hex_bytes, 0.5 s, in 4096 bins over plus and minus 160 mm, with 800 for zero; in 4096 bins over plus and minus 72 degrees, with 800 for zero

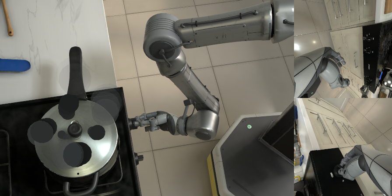R 23 1254 474, -98 0 -20, -12 81 58, 3, tips 17 42 134, 23 62 134, 5 61 134, -11 46 60. L 458 1187 -60, -65 0 76, 38 -87 32, 50, tips 13 -18 134, 26 -84 136, 7 -84 136, -11 -43 71. Base. Camera 2105, 4 91 41, 100 -5 0

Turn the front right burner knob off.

800800800800800800FFF7E78017FF800800800800800800800800800800800800800800800854800800800800800800800800800800800800800800800
